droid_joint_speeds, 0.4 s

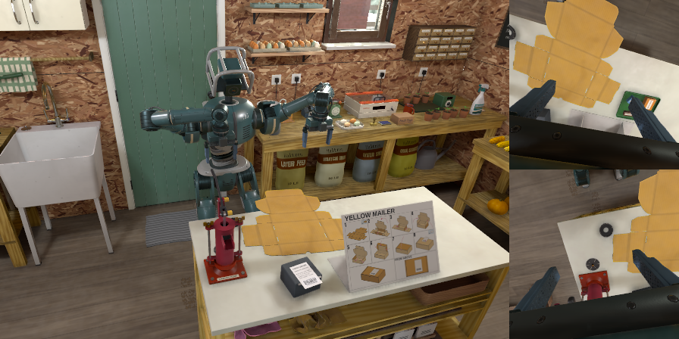R joints 122 37 -94 105 -62 98 -111, 395 -133 354, 0 0 -100, 0 100 0, 110. L joints 143 50 -123 92 122 -100 35, 435 303 391, 0 0 -100, 0 100 0, 110. Torso joints 461. Base. Camera 1735 -458 1090, -82 29 -50, 32 95 3

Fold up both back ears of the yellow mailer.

[0.00, 0.00, 0.00, 0.00, 0.00, 0.00, 0.00, 0.00, 0.00, 0.00, 0.00, 0.00, 0.00, 0.00, 0.00, 0.00, 0.000, 0.026, 0.175, -0.094]
